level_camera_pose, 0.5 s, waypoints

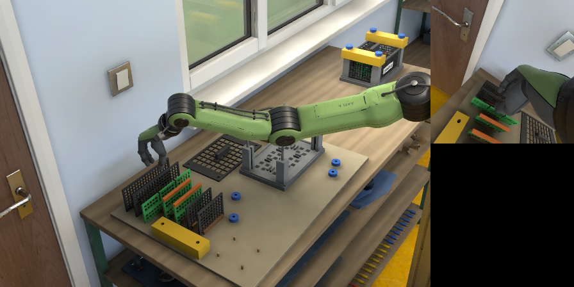R -217 828 1167, -2 100 0, -79 -1 62, 25, tips 15 26 124, 24 65 125, 6 66 125, -10 40 66. Base. Camera 1037, -3 55 83, 100 6 0
R446707542498600500421499562025t500500500i500500500m500500500r500500500 B500500500

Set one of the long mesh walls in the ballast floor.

R434700564486599492422494562014t500510499i500495499m500496499r500500499
